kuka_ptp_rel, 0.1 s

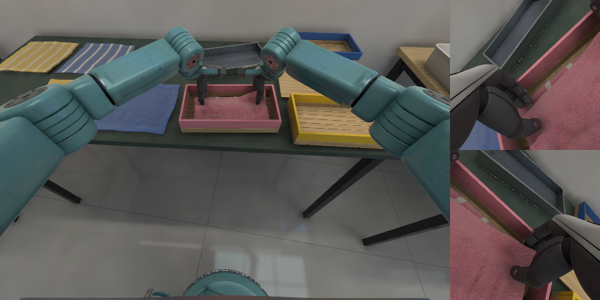R joints 87 16 -75 63 48 -70 49, 692 -109 49, -9 0 -100, 100 -1 -9, 22, tips 16 31 123, 21 66 125, 4 70 125. L joints 87 11 -75 59 48 -70 49, 693 76 49, -9 0 -100, -100 1 9, 29, tips 15 -26 124, 21 -67 125, 4 -72 126. Torso joints 207. Base. Head 0 55. Camera 184 0 469, 57 0 -82, 0 -100 0

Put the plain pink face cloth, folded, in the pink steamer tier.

R: GRIP(5.2)
L: GRIP(27.6)
L: SET_middle({middle_x 0.0, middle_y 1.8, middle_z 0.5})
